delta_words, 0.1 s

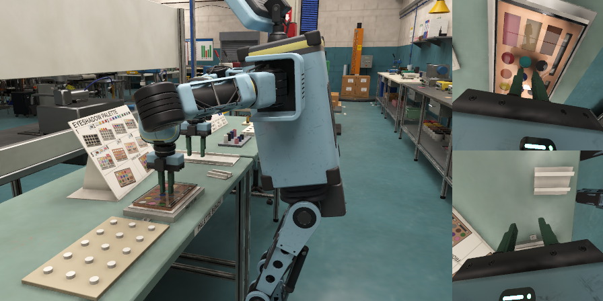R -117 362 1298, 0 100 -4, 95 -1 -31, 44. L -194 418 1062, -1 100 1, 95 1 -30, 18. Base. Camera 467, 0 26 97, 100 0 0

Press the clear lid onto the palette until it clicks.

R right 0 tipaway 0 L down 2 B500500500
